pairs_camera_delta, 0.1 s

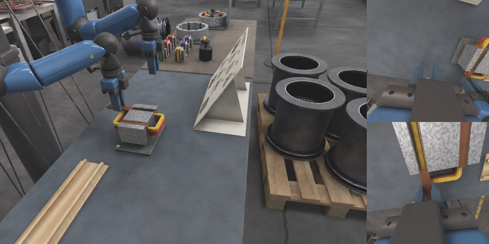R -232 -59 899, 3 80 60, -25 59 -77, 20. L -116 -209 982, 2 80 60, -24 58 -78, 25. Base. Camera 583, -3 -80 -60

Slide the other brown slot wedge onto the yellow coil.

R: position x=+7 y=+0 z=-2 rotation rx=+0.1 ry=+0.0 rz=-0.1 grip=-20 | L: position x=+0 y=+0 z=+0 rotation rx=-0.1 ry=+0.0 rz=-0.1 | base forward=+0 left=+0 turn_left=+0.0
